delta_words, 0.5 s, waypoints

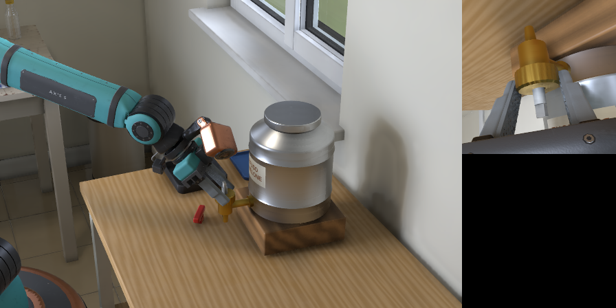R -17 878 1394, 68 72 -13, 19 0 98, 42. Camera 1843, 0 49 87, 100 1 0

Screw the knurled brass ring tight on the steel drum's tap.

R right 3 up 3 tipnear 1 cw 33 close 10
